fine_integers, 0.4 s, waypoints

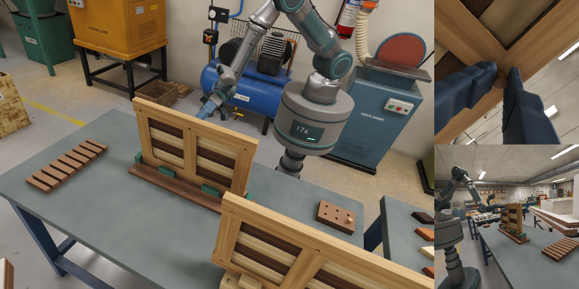R 623 -364 1080, 100 -1 -4, 4 50 87, 14. Base. Camera 1249 -82 1535, -74 -24 -63, -39 92 10
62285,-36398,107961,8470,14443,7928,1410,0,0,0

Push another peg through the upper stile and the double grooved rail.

63540,-36401,107851,8432,14427,7950,28,-1,14,2
